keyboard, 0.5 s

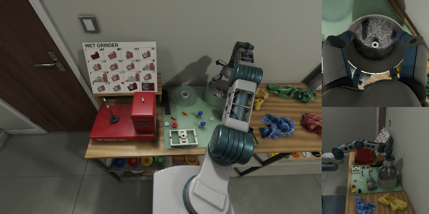R 429 638 688, 0 100 0, 100 0 -2, 146, tips 0 -82 157, 82 0 157, 0 82 157, -82 0 157. Base. Camera 774, 0 79 62, 100 0 0

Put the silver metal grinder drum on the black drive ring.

> a1 f33 w1 z3 thumb 0 -2 0 index 3 0 0 middle 0 3 0 ring -2 0 0
